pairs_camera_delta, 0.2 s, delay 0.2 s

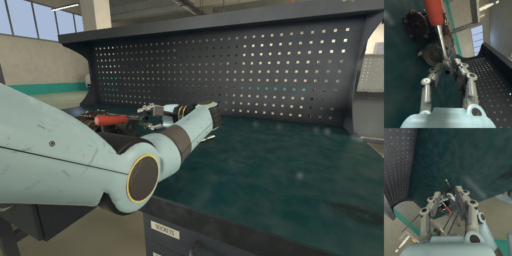R 291 -273 393, -24 73 65, 20 69 -70, 34. L -159 -33 639, -88 0 47, 6 -99 11, 25. Head 26 16. Camera 214, 0 -96 -27

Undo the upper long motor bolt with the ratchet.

R: position x=+0 y=+0 z=+0 | L: position x=-1 y=-1 z=-1 rotation rx=-15.3 ry=-1.8 rz=+7.2 grip=-8
